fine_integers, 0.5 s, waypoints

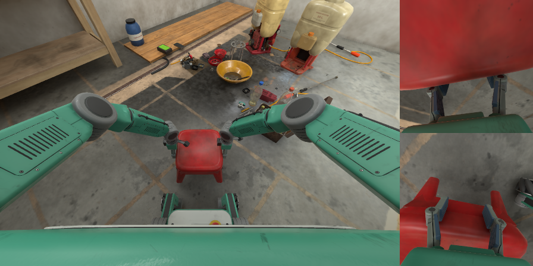R 491 -142 220, 0 -1 -100, -100 -1 0, 70. L 491 150 220, 0 1 -100, -100 -1 0, 70. Base. Head 0 57. Camera 114 0 1006, 54 0 -84, 0 -100 0
49119,-14163,21997,22235,-22108,144,7028,49071,15012,21979,-22225,22088,170,7010,0,0,0,2,9959

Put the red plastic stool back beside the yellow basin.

54272,-13372,30455,22247,-22162,-99,7002,54165,14041,30486,-22314,22139,22,7006,3,-29,3,2,9953
